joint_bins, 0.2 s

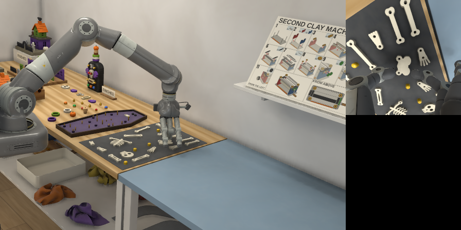R joints -16 46 -40 85 12 72 56, 673 -114 35, 0 0 -100, -30 -95 0, 37, tips 0 -31 158, 30 124 157, 0 29 160, -30 124 157. Torso joints 645. Base. Camera -276 -1666 786, 50 80 -34, 86 -51 7

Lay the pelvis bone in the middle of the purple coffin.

129 130 129 128 130 125 128 62 128 128 128 128 128 128 128 128 128 128 128 128 128 128 128 128
